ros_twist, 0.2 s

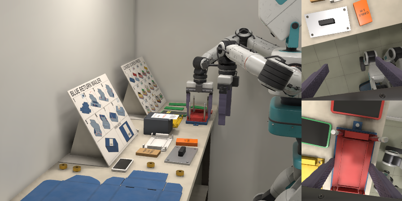R 481 -158 27, 0 0 -100, -100 -9 0, 93. L 290 301 148, 0 0 -100, 0 -100 0, 128. Base. Camera 79 1860 561, 30 -93 -22, -95 -31 1

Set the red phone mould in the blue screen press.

right_twist: {linear: {x: 0.000, y: 0.000, z: 0.000}, angular: {x: 0.00, y: 0.00, z: 0.00}}
right_gripper: {position: 0.108}
left_twist: {linear: {x: 0.000, y: 0.000, z: 0.000}, angular: {x: 0.00, y: 0.00, z: 0.00}}
left_gripper: {position: 0.128}
cmd_vel: {linear: {x: 0.000, y: 0.000}, angular: {z: 0.00}}
